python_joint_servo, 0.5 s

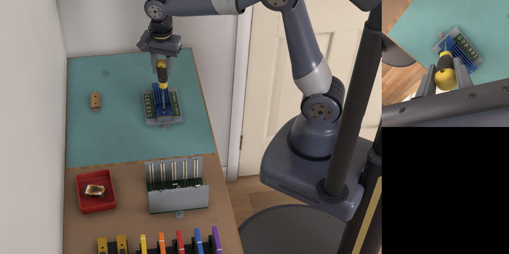R joints -16 30 73 0 77 91, 521 131 217, 0 0 -100, 97 25 0, 31. Torso joints 482. Base. Camera -256 1214 1245, 38 -61 -69, -85 -53 0
arm.servo_j([-0.273, 0.530, 1.270, 0.004, 1.339, 1.586])
arm.gripper.move(0.031)
torso.move(0.482)
base.move(0.000, 0.000, 0.000)

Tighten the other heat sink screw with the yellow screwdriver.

arm.servo_j([-0.268, 0.537, 1.267, 0.010, 1.332, 2.740])
arm.gripper.move(0.000)
